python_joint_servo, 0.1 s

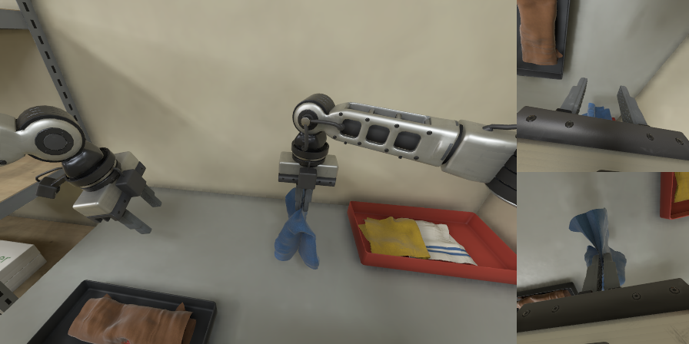R joints 92 32 -87 86 -90 93 68, 503 -146 188, 2 -1 -100, -26 -97 0, 5. L joints 114 52 -114 108 101 -59 -47, 477 174 212, 25 -27 -93, 95 -13 29, 50. Torso joints 417. Base. Head -6 32. Camera 129 -9 513, 85 -9 -52, -10 -100 0
right.servo_j([1.599, 0.562, -1.526, 1.499, -1.575, 1.625, 1.195])
right.gripper.move(0.005)
left.servo_j([1.997, 0.902, -1.995, 1.885, 1.763, -1.038, -0.824])
left.gripper.move(0.050)
torso.move(0.417)
base.move(0.000, 0.000, 0.000)
head.move(-0.100, 0.552)

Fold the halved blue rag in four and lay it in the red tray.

right.servo_j([1.624, 0.561, -1.512, 1.496, -1.563, 1.649, 1.196])
right.gripper.move(0.004)
